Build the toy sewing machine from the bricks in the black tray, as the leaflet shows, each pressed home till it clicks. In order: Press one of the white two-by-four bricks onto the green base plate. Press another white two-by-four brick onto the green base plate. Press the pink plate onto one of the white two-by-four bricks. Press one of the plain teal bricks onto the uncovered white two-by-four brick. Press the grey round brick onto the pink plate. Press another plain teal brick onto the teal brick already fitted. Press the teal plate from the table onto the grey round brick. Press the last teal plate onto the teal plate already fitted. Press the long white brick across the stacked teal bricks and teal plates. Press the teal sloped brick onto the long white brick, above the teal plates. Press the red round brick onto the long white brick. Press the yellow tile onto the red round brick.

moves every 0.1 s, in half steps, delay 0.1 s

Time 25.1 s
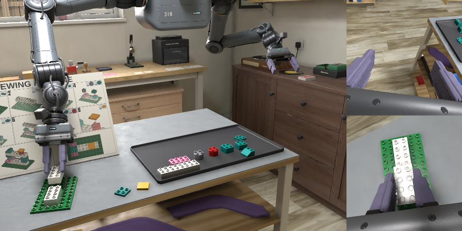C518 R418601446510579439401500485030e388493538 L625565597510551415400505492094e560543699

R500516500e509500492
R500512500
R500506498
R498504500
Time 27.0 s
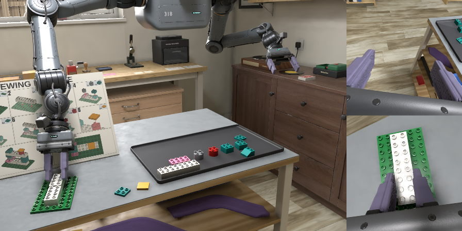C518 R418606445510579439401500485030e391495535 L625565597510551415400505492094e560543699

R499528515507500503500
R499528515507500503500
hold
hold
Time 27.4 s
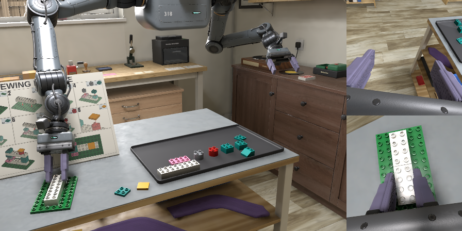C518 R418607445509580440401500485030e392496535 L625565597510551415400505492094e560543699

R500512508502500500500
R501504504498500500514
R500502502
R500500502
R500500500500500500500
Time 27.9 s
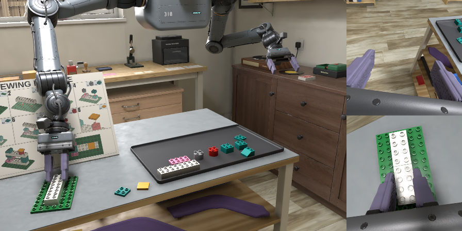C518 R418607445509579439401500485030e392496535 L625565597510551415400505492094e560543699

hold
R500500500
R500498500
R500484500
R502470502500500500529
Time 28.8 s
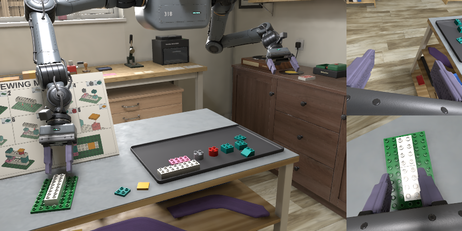C518 R422600447510579440401500484046e389493537 L625565597510551415400505492094e560543699

R592490535500492500500
R602496539500492500500
R606498540500492500500
R606500540500492500500e526510475
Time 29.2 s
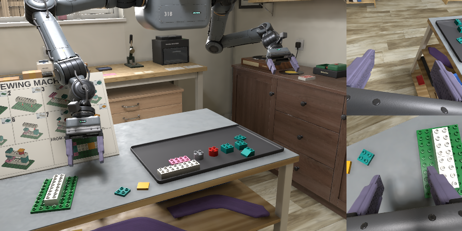C518 R441598454513579440402500479073e390493536 L625565597510551415400505492094e560543699

R605500538500492500500e531508469
R605500538500492500500
R603502539500492500500
R606502540500492500500
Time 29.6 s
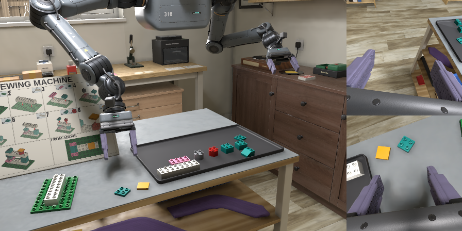C518 R464598463516579441404500473073e396495530 L625564597510551415400505492094e560543699

R605502538500492500500
R603506539502492500500
R597510536502492500500e559524468
R586512532500494500500e559520470
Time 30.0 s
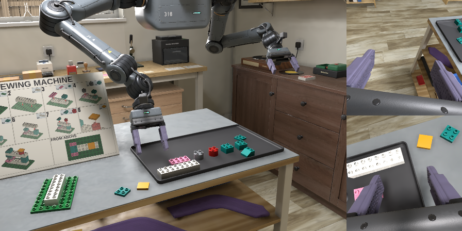C518 R487598472520579442406500467073e407501523 L625565597510551415400505492094e560543699

R568510525500494500500
R551510519
R531510512500498500500
R518508507
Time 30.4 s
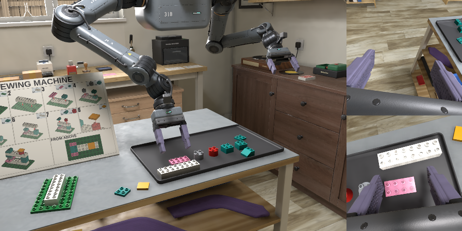C518 R502601478522579443407500463073e418505519 L625564597510551415400505492094e560543699

R507504503
hold
hold
R500510502
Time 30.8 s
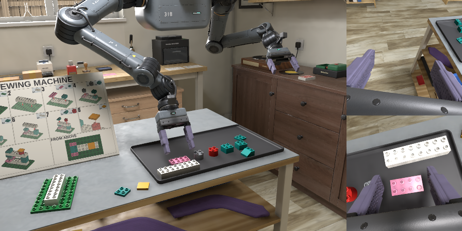C518 R505602478523579443407500463073e420507518 L625565597510551415400505492094e560543699

R502522502500498500500
R502530502
R500532498
R498526500
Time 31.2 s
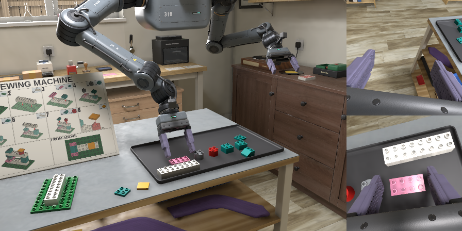C518 R505606479523579443407500462073e421508518 L625565597510551415400505492094e560543699

R500516502
R500506500
hold
hold
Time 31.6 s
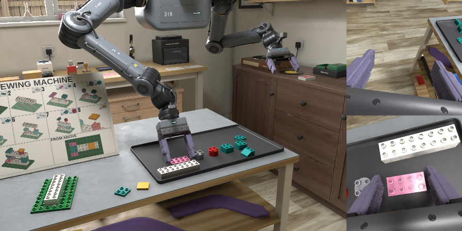C518 R505610479523579443408500462073e423510518 L625564597510551415400505492094e560543699

R500500500500500500460
R500500500500500500460
R500500500500500500460
hold
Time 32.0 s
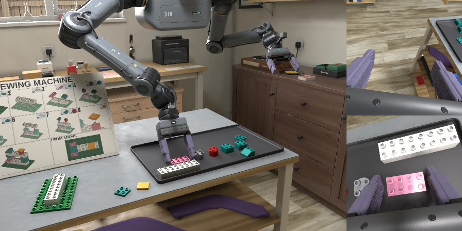C518 R505610479523579443408500462068e422510518 L625565597510551415400505492094e560543699

R500500500500500500460
R500500500500500500490
R500498500500500500490
R500490500500500500490
R500480498
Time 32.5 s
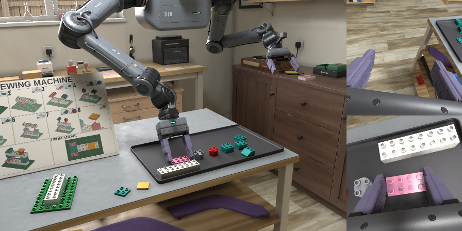C518 R505610479523579443408500462063e422510518 L625565597510551415400505492094e560543699

R500468498
R500462500
R485464497500502500500
R469468490
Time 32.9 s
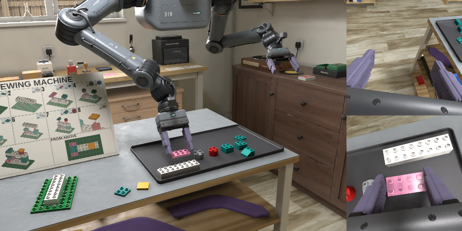C518 R505603479523579443407500462063e420507518 L625564597510551415400505492094e560543699

R445474480500504500500
R424480474500506500500
R406488470500508500500
R395494466500508500500e437468533
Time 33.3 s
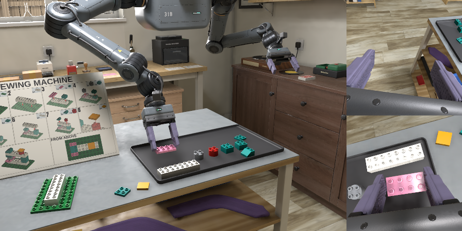C518 R491597474521579442406500466063e410502522 L625564597510551415400505492094e560543699

R393496464500508500500e441468534
R393498464500508500500e450474534
R395502466500508500500
R395500466500508500500
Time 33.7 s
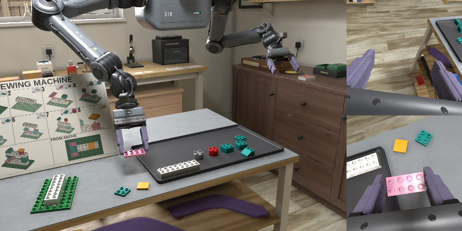C518 R468597466517579441404500472063e398496529 L625564597510551415400505492094e560543699

R393500464500508500500
R393500464500508500500
R395502466500508500500
R395506466498508500500
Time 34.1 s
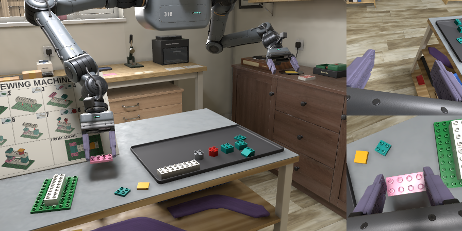C518 R444597458514579440403500477063e390492536 L625565597510551415400505492094e560543699

R402510468500508500500
R413510472500508500500
R432508477500506500500
R450510483500504500500
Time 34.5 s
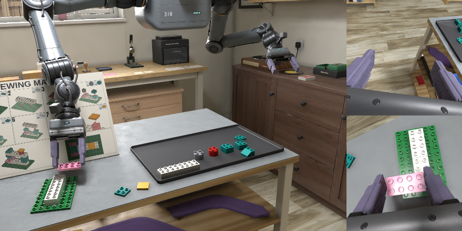C518 R424599451511579440401500483063e386491540 L625565597510551415400505492094e560543699

R469510490
R484508493
R493510497
R498512500
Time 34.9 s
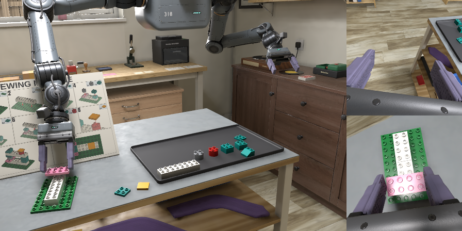C518 R418601449510579439401500484063e387492540 L625565597510551415400505492094e560543699

R498510500500502500500
R500508500
hold
hold
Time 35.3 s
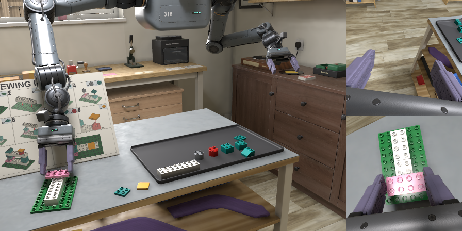C518 R418603449509579439401500485063e387493539 L625565597510551415400505492094e560543699

hold
R500498500500498500500
R500500502
hold
R500504502
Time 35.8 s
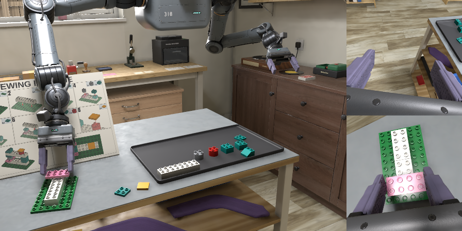C518 R418603449510579439401500484063e387493539 L625565597510551415400505492094e560543699

R500506500
R500508500
R499512504502500502500
R500518508e507500493
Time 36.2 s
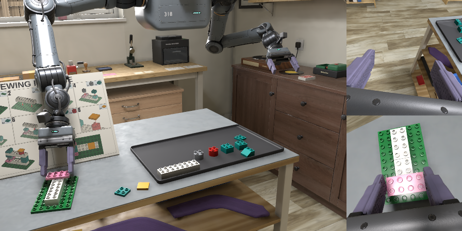C518 R418604449510579439401500484063e388494539 L625565597510551415400505492094e560543699

R500518510
hold
hold
R499506504
R498502502500500500513
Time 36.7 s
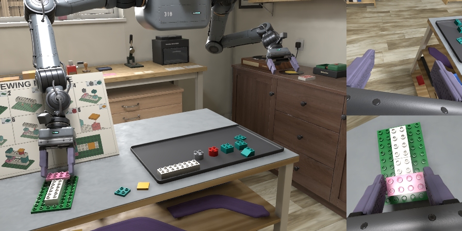C518 R418605449510579439401500484063e388494538 L625565597510551415400505492094e560543699

R500500502
hold
hold
hold
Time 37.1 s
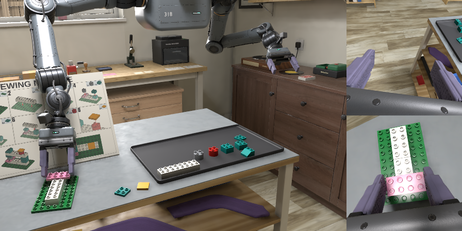C518 R418605450510579439401500484066e388494538 L625565597510551415400505492094e560543699

hold
R500498498
R500486498
R502472500500500500468
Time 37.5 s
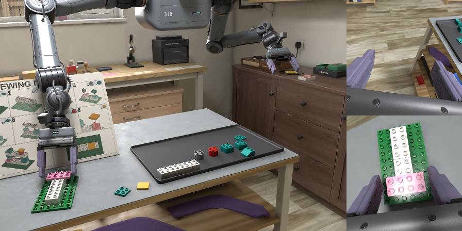C518 R418604449510579439401500484076e388494538 L625564597510551415400505492094e560543699

R513472506
R529478513500498500500
R555482520
R574488526498498500500
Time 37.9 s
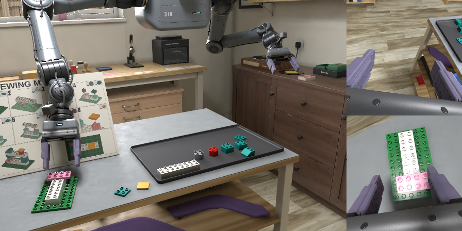C518 R422599451510579439401500484066e386491540 L625565597510551415400505492094e560543699

R592492531498496498500
R601496535498496498500
R603498537498496498500
R603500539498496500500e527514472
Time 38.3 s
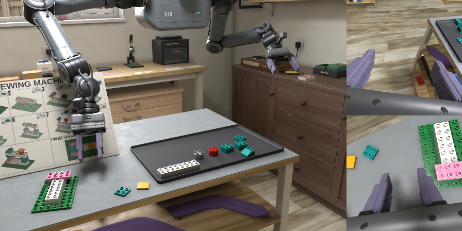C518 R443597459512578438402500481044e388492538 L625565597510551415400505492094e560543699

R603500539498496500500e532514467
R603500537498496498500e536516466
R601502537
R603500537498496500500
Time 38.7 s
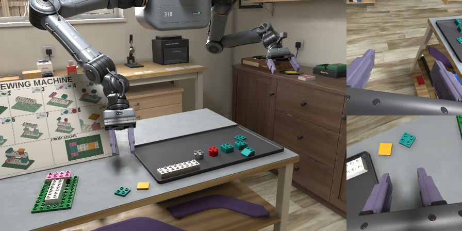C518 R465597467514577437402500478044e394495532 L625564597510551415400505492094e560543699

R605500536498496500500
R603500537498496498500
R603500537498496498500
R603500537498496500500
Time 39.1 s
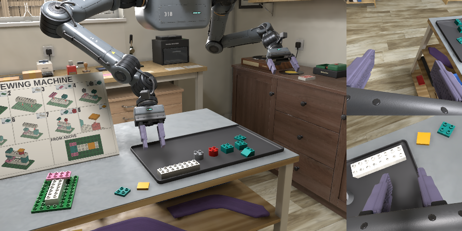C518 R488597475516575436403500476044e406502524 L625565597510551415400505492094e560543699

R603500537498496500500e575532469
R601500537498496498500
R601500537
R601502537500496500500
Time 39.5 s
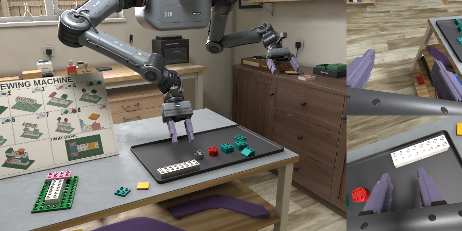C518 R510597484518574435404500473044e422509518 L625565597510551415400505492094e560543699

R603500537498496500500
R603500537498496498500
R603504537498496498500
R601508537498496500500
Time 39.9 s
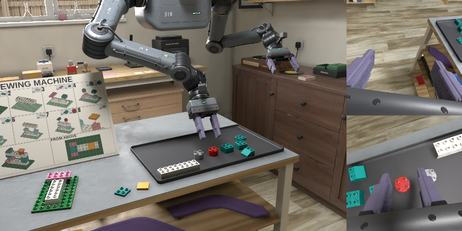C518 R533597492521573435405500470044e440519518 L625565597510551415400505492094e560543699

R592510535498496500500
R583512530
R566512524500498498500
R551512519500498498500
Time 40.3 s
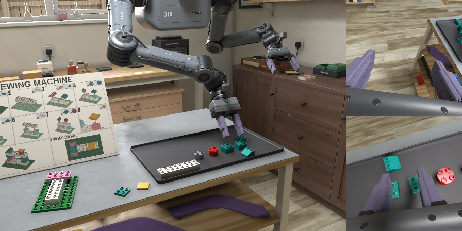C518 R553599499522573435405500468044e459526521 L625565597510551415400505492094e560543699

R531512510498498500500
R517508505
R507504503
hold
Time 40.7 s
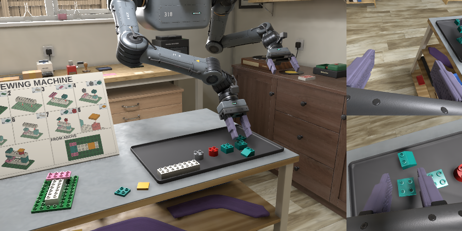C518 R559602501522572434406500467044e467527523 L625564597510551415400505492094e560543699

hold
hold
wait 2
R500510500
R498520498500498500500
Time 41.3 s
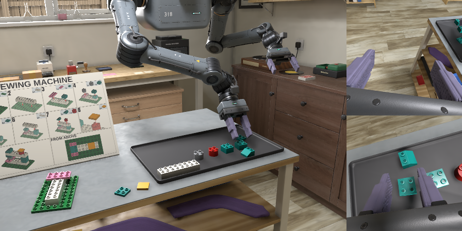C518 R559602502523572434406500467044e467527523 L625565597510551415400505492094e560543699

R498526500
R498530500
R500524502
R500514500
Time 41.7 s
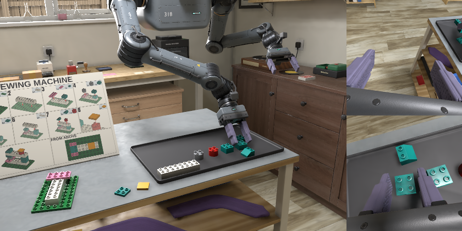C518 R558608502523572435406500466044e468527523 L625565597510551415400505492094e560543699

hold
R500502500
R500502500500500500460
R500500500500500500460
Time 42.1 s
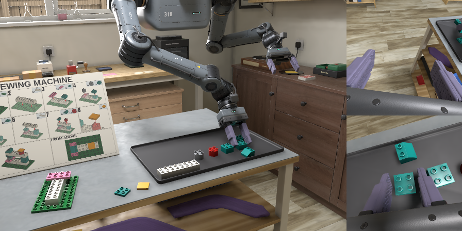C518 R559609502523572435406500466044e469527523 L625565597510551415400505492094e560543699

R500500500500500500460
R500500500500500500463
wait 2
R500498500
R500490500
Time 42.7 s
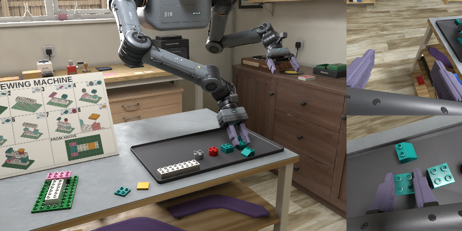C518 R559609502523572435406500466031e469527523 L625565597510551415400505492094e560543699

R500480500
R500470500
R498464498
R488464492
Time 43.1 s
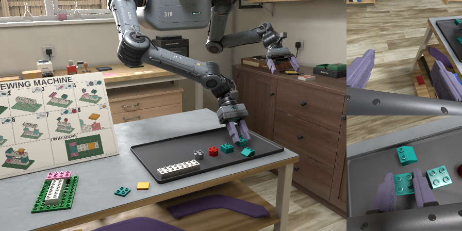C518 R559605502523572435406500466031e468527523 L625565597510551415400505492094e560543699

R473468485500502500500
R450474473
R431480463500502500500
R419486453500504500500
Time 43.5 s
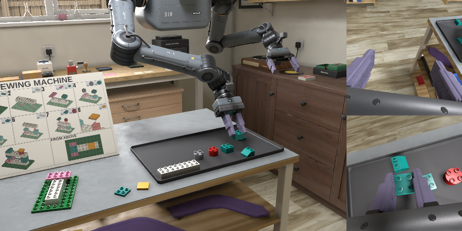C518 R553598499523572435406500467031e460525521 L625564598510551415400505492094e560543699

R411492450500504500500
R409496451500504500500
R406500449500504500500
R408500449500504500500
